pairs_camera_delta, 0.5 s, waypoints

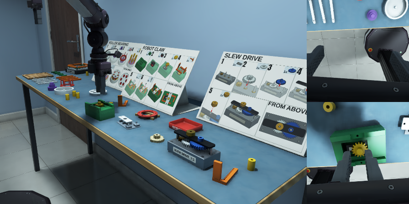R -219 -49 1093, 0 96 28, 65 22 -73, 22. L -648 -452 1481, 0 96 28, 51 25 -82, 110. Base. Camera 375, 0 -96 -29

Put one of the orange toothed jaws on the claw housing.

R: position x=+51 y=-38 z=+84 rotation rx=-0.3 ry=+30.6 rz=+9.0 grip=+13 | L: position x=+0 y=+0 z=+1
